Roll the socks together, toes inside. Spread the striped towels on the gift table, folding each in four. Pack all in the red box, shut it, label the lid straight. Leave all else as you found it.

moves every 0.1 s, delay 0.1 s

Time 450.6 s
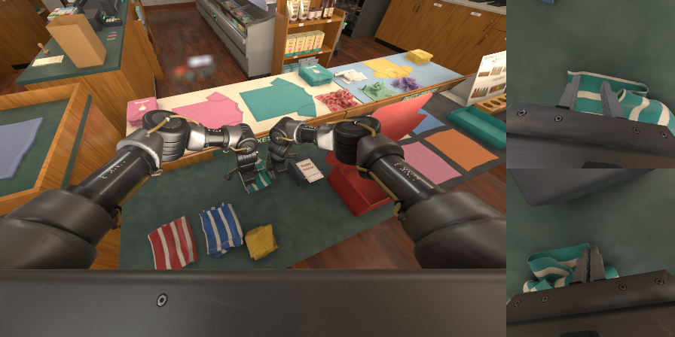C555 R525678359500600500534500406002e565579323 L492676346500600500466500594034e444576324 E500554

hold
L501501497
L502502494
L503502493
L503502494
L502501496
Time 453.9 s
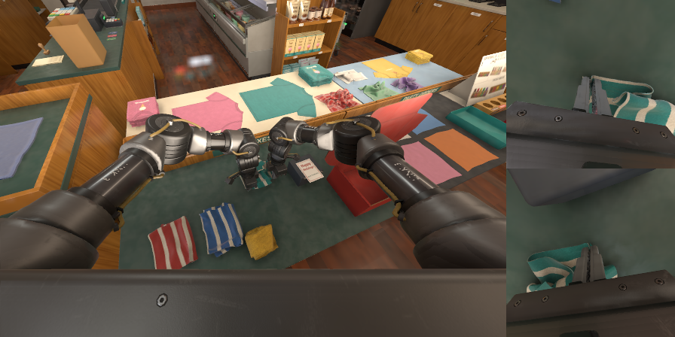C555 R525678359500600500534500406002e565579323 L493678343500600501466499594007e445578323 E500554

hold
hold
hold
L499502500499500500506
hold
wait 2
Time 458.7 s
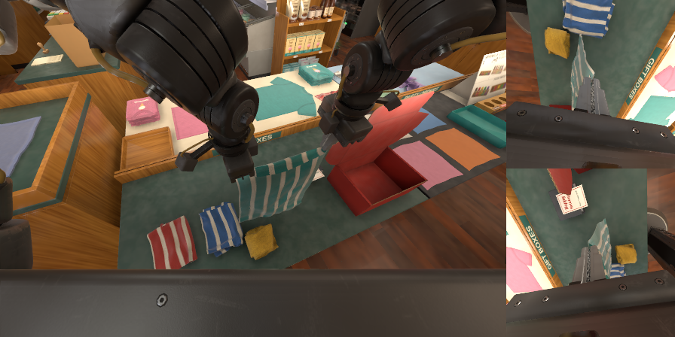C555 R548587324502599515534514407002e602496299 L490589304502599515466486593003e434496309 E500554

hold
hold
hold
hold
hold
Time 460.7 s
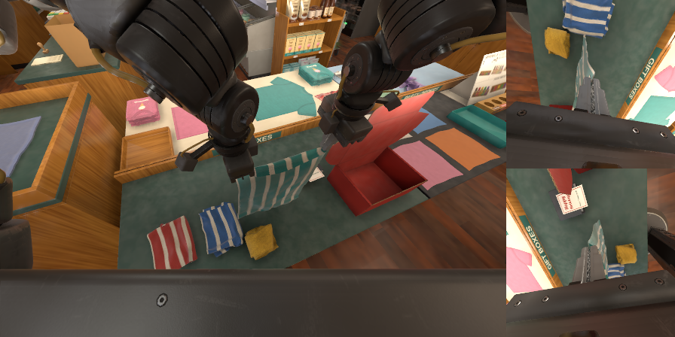C555 R548587324502599515534514407002e602496299 L490589304502599515466486593003e434496309 E500554

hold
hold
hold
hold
R498503508 L498503508
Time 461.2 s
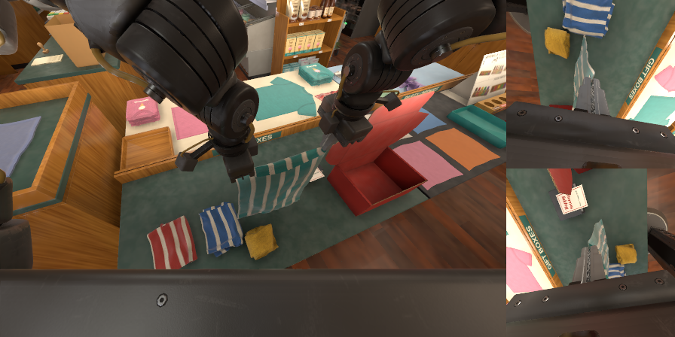C555 R548587324502599515534514407002e602496299 L490589304502599515466486593003e434496309 E500554

R495507518 L495507518
R492514528 L492514529
R489519534 L489518535
R488523536 L488523535499500500500
R488525533499500499500 L488525533
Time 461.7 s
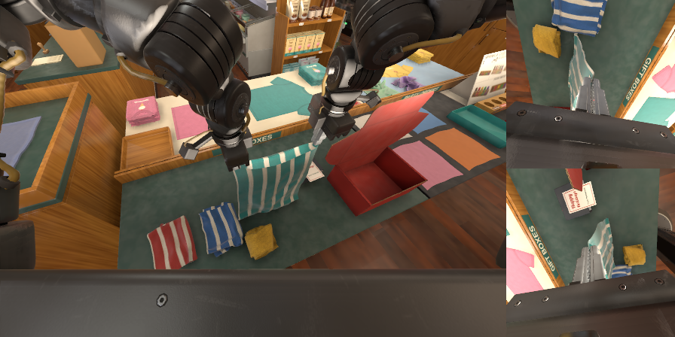C555 R545591334502599515534513407002e598501305 L487593313502599515466487593003e430502313 E500554

R490528530 L489528530499500499500
R490531528499500499500e478521519 L489530528499500499500
R490532528499500500500e478522518 L490532528498500499500e490526510
R489532529498500499500 L490532529
R490531529498500499500 L490531529498500499500
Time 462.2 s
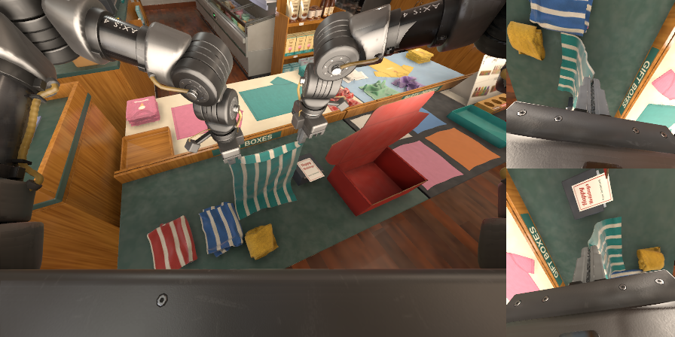C555 R539605349503599512534510406002e587511315 L482608328503599512466490594003e424515319 E500554

R489530529498500499500 L490530528498500499500
R489530529498500499500 L489530529498500499500
R489530529498500499500 L489530529498500499500
R489530529498500499500 L489530529498500499500
R489530529498500500500 L490530529498500499500
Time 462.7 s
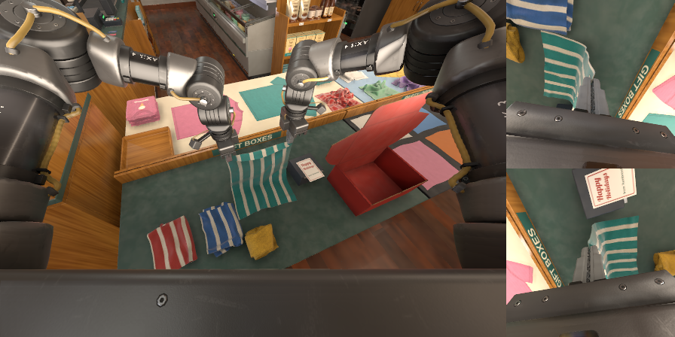C555 R534622365505600507534504406002e574525323 L476624344504600507466495594003e420528323 E500554

R489530530498500499500 L490530529498500499500e502523505
R490529529498500499500e462538506 L490529528498500498500e504520504
R491524523e466537503 L492523523498500499500e504516503
R494517515499500499500e474530501 L494516516
R497508508 L498507508
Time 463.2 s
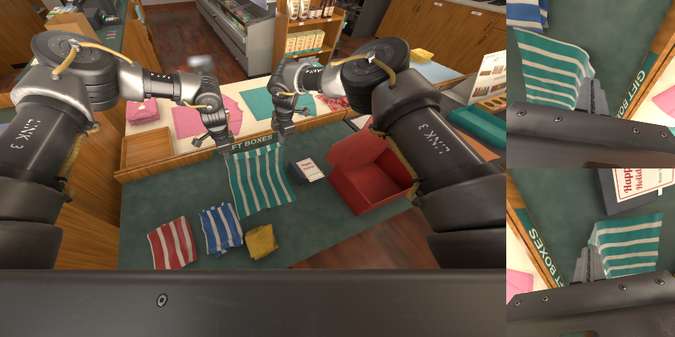C556 R529636378506600503534500406002e556542326 L472638357506600503466500594003e422539325 E500554

L500502502500500500500
hold
hold
R500500500
hold
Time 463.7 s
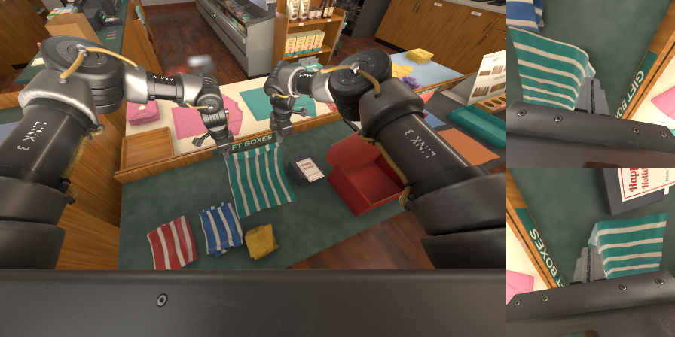C555 R529637379507600503534500406002e552546326 L471639359506600502466500594003e422541326 E500554

hold
R500500500
hold
hold
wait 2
R503502492498500499500 L502502492498500499500
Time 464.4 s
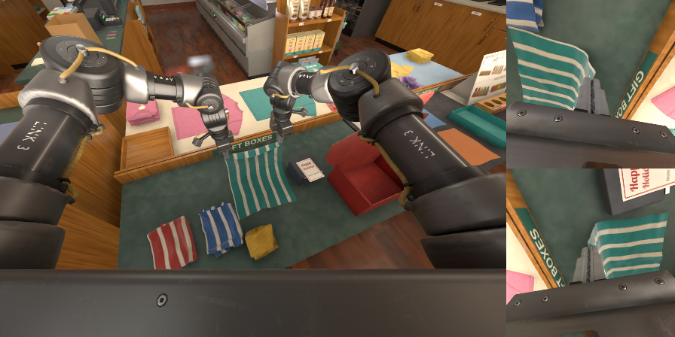C555 R529638380507600502534500406002e552546326 L471639359506600502466500594003e422541326 E500554

R505505484497500499500 L504504484497500498500
R507509474495500498500 L507507475495500498500
R509512469493500497500 L508509470493500498500
R510515466492500495500 L509513468492500497500
R510517467493500495500 L508516469492500497500
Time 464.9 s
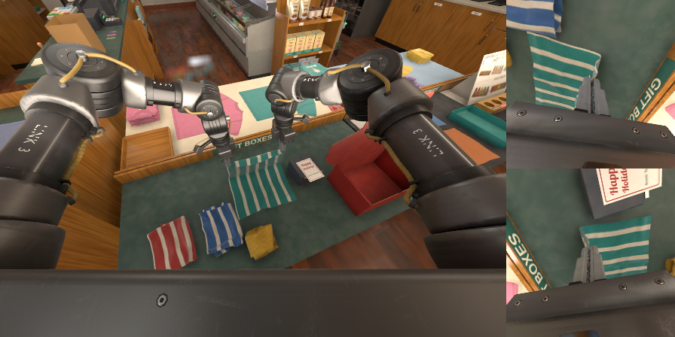C555 R532641369511599495534492406002e556546327 L474643349509599495466508594003e420543326 E500554

R508519469493500495500 L508518470492500497500
R508521470493500495500 L508521470491500497500e500517501
R508523471493500494500 L508522472492500497500
R508525471493499494500 L507523473492500497500
R507525473493499495500 L507524474492500497500
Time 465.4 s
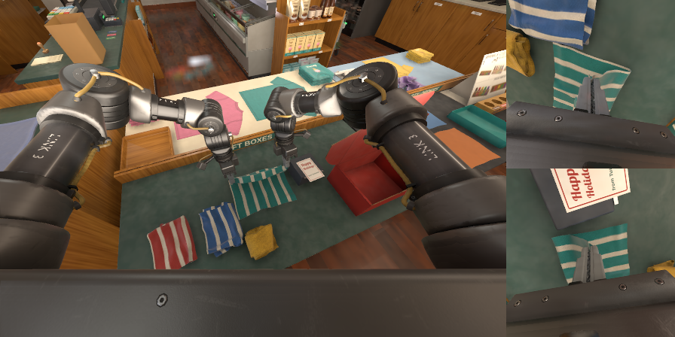C555 R536652354520597484533478408002e558552327 L478652334514597482467522592003e419551326 E500554

R507526474492499496500 L506525475492500497500
R506527475492500496500 L506526476492500497500
R506527478492500496500 L506526479492500497500
R505523482494500497500 L504522483493500498500
R503516488496500498500 L503515488496500498500
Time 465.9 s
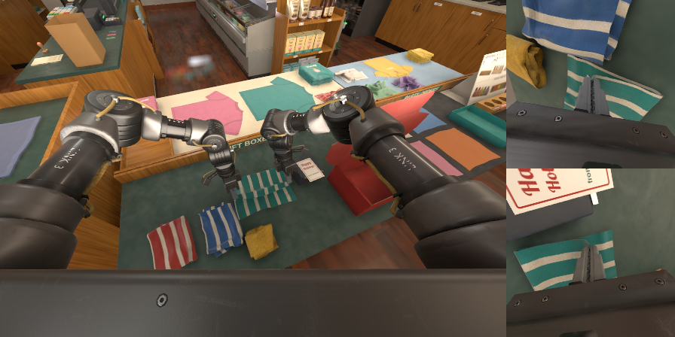C555 R539665342527592471531464412002e555563326 L481665323519593468468536588003e420564325 E500554

R502508493498500499500 L502508494498500499500
L501503497
hold
hold
hold
hold
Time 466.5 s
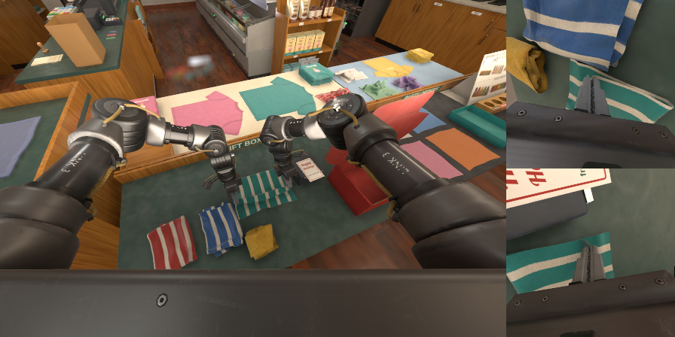C555 R540668340528591469531461413002e553567325 L481668320520592466469539587003e420568325 E500554

hold
L499499500
hold
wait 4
R500504499501500500500 L501504499502500500500
R501508499503500501500 L501508498503500501500
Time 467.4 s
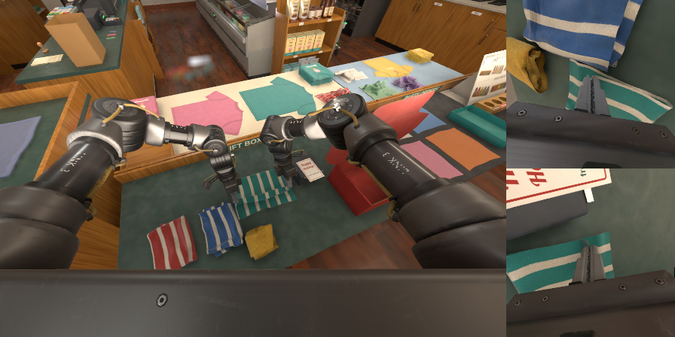C555 R540668340528591469531461413002e553567325 L481668321520592466469539587003e420568325 E500554

R501511498504500501500 L501510497504500502500
R501510498504500502500 L501510497504500502500
R500510497504500502500 L501510497504500501500
R500509498504500502500 L500510498504500501500e503503500
R500506499
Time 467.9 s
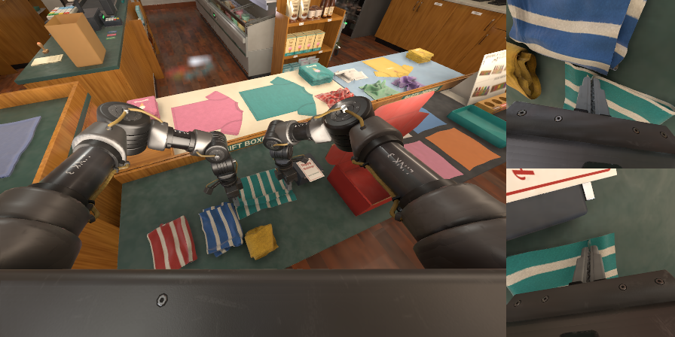C555 R540672339526593474532467411002e557569325 L482672319518594471468533589003e421571324 E500554

L500502500
R500500500
hold
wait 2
R501500499500500500530 L500500499500500500529
R501500498 L501500498
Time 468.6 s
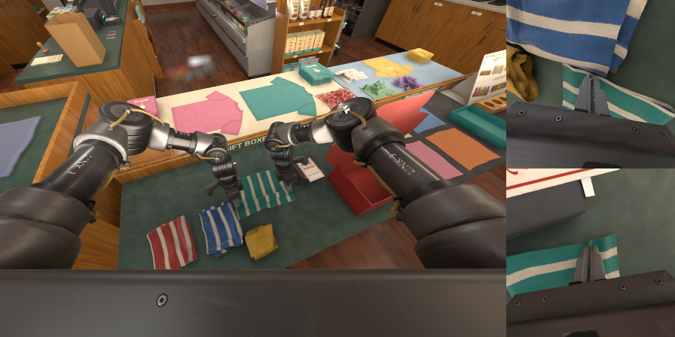C555 R540674339525594476532469410002e559569325 L482674319517595473468531590003e422571324 E500554

R501500498
R501499498 L501499498
R501499498 L500499498
R501499498e499495501 L501499498
R500500498e498498501
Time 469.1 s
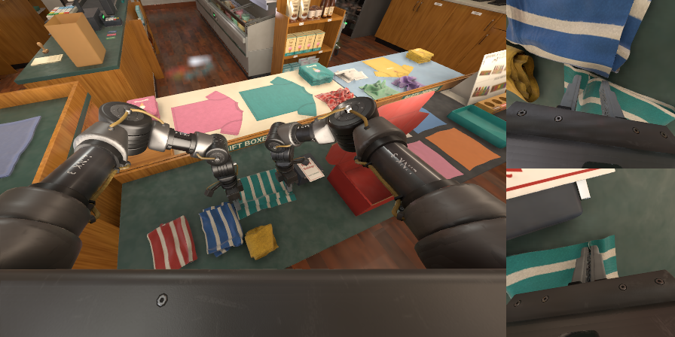C555 R540674338525594476532469410010e560569325 L482673319517595473468531590032e422571324 E500554

Re498499501 L500500499
hold
hold
hold
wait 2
R500500500500500500497 L501500500500500500497
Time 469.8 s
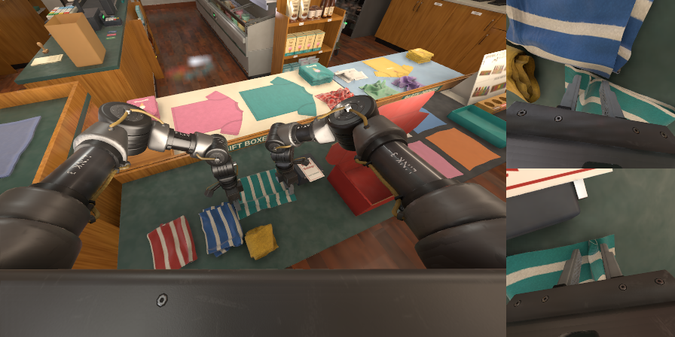C555 R540674337525594476532469410032e560568326 L482673318517595473468531590032e422571324 E500554

R500501499 L501501499
L501501499500500500497
R499501499500500500497 L501501499
L501500500500500500497
R499501499500500500497
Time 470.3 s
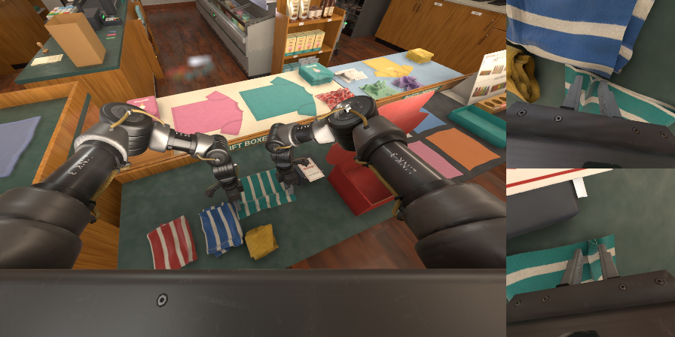C555 R540674337525594476532469410026e560568326 L482674318517595473468531590024e422571324 E500554

L500500500500500500497
R500500500500500500497
L500500500500500500497
R501499500500500500497
L500500499500500500497
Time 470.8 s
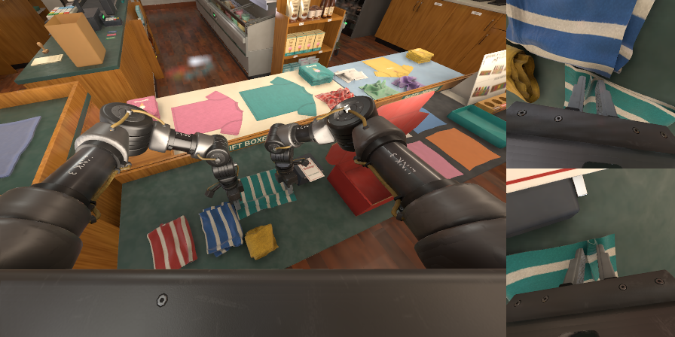C555 R540674337525594476532469410020e559569326 L482674318517595473468531590018e422571324 E500554

R500500500500500500497
L500500500500500500497
R500500500500500500497
L500500500500500500497
R500500500500500500497
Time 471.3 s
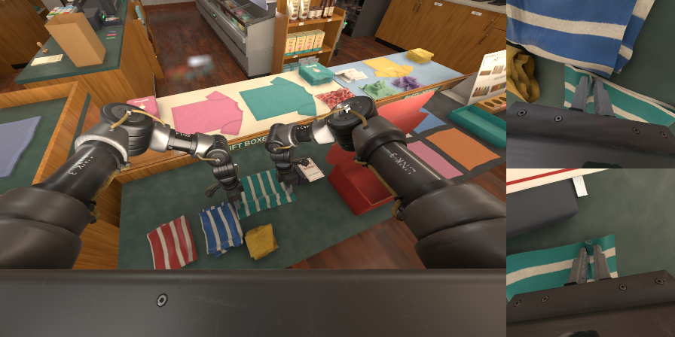C555 R540674337525594476532469411012e559569326 L482674318517595473468531590007e422571324 E500554

L500500499500500500497
R500500499
hold
R500499500500500500497 L500499500
R500497499 L500497499
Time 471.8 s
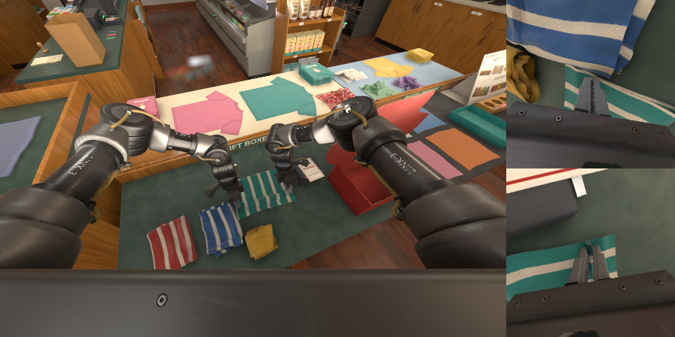C555 R540674337525594476532469411003e560569326 L482674318517595473468531590003e422571324 E500554

R501495498499500499497 L501495497499500500500
R502493496498500499500 L501493494498500499500
R503493495497500499500 L502493491497500499500
R503496493497500499500 L502496489497500499500
R504500491497500499500 L503501488497500499500
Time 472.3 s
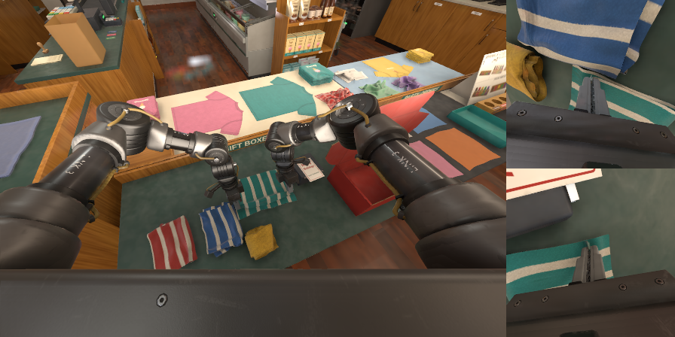C555 R541672336526593474532466411002e560567326 L483671315518594471468534589003e421571324 E500554

R503504493498500499507 L502504490
R502506497 L501506494
R499506500501500500500 L500506499501500500500
R499505502502500501500 L499505501
R499503503 L500502502501500501500
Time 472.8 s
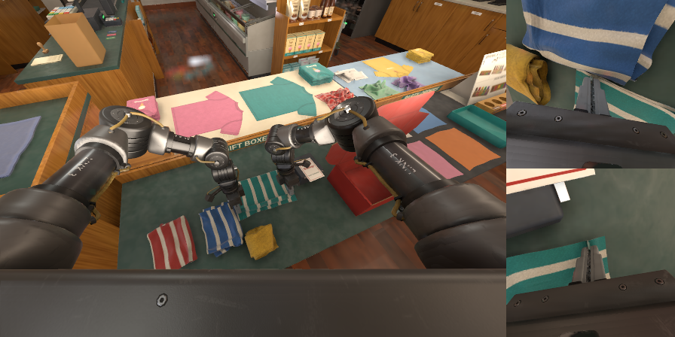C555 R542674333527592472531465412003e560569325 L484674312519593470468535588003e421573324 E500554

L500501501
hold
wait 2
R500499499500500500531 L500499499500500500531
R501499498 L501499498
R501499498 L501499498
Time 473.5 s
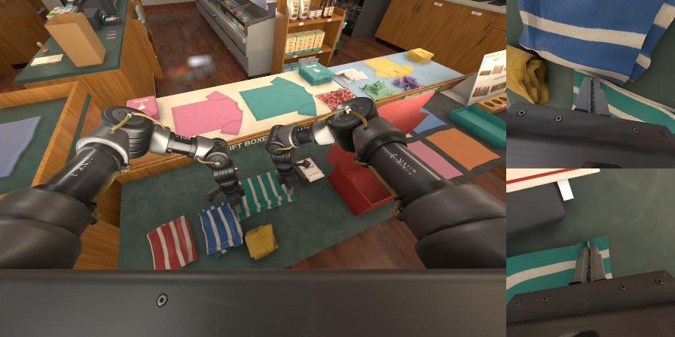C555 R542674334526593473532465412003e560569325 L484674313518594470468534588003e422573324 E500554

R501499498 L501499498
R501499498 L501499498
R501500498 L500499498
hold
R500500499
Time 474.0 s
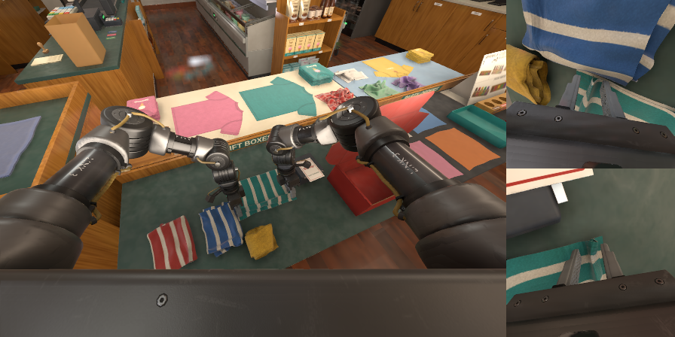C555 R542674333526593473532466412034e561569326 L484674312518594470468534588034e422573324 E500554

hold
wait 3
R498488502504500501500 L500488502503500501500
R497477505508499503500 L499477504506500502500e498478504
R495470506510497504500 L497470508508503502500
R494473503509494505500 L496473510509506503500
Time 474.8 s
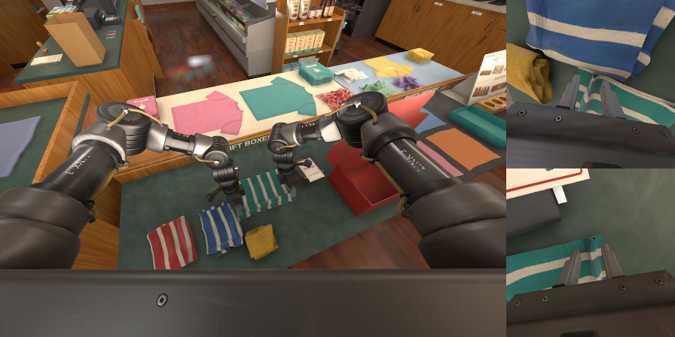C556 R542670334525594478532470410034e565565326 L484669312517595473468531590034e421569324 E500554

R493478500507490505500 L496479513509511503500
R494485497504486505500 L497485515507515502500
R493490494502484504500 L498490517506517502500
R493491492501483504500 L499491519506517502500
R492492490501483504500 L500492520506517502500
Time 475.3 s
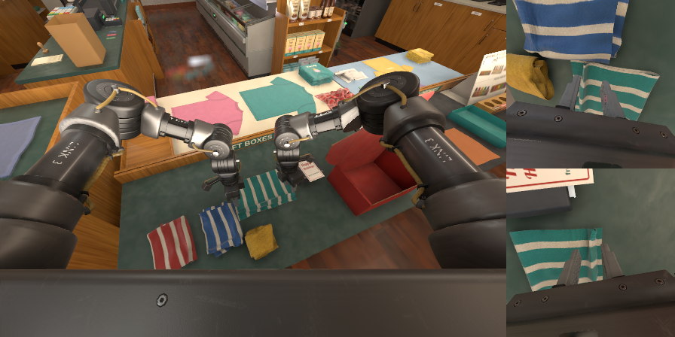C555 R538660334519598492550483415034e571555327 L482660319509598484485517597034e424558326 E500554

R492493488501483504500e502489501 L501493521506517502500
R491494488501483504500 L502494521506517502500e517485502
R491496488501483504500 L503495521506517502500
R490496490502484505500 L503496521506517501500
R490498490502484505500 L504498520506517501500
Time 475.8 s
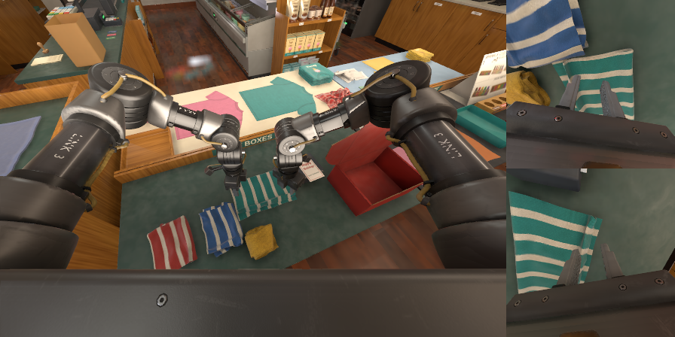C555 R534657328514599499574489434034e572551327 L483656329503600492514507599034e431551327 E500554

R490498492502483504500 L504499519506518501500
R490500493501483503500 L506499517504518501500
R490501494502482502500 L507501516502518501500
R490503494502482501500 L508502516501518500500
R490504494502482501500 L510504515501518500500
